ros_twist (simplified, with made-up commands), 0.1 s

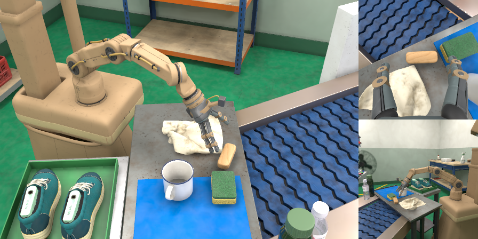R 588 -114 818, 59 0 -81, 0 -100 0, 106, tips 0 -63 122, 10 62 123, -10 62 123. Camera 806 -909 1586, -30 69 -65, 93 37 -3

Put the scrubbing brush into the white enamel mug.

twist: {linear: {x: 0.070, y: -0.027, z: -0.122}, angular: {x: -0.02, y: -0.12, z: 0.00}}
gripper: {position: 0.106}
thumb: {thumb_x: 0.000, thumb_y: 0.020, thumb_z: 0.020}
index: {index_x: 0.000, index_y: -0.010, index_z: 0.010}
middle: {middle_x: 0.000, middle_y: -0.010, middle_z: 0.010}
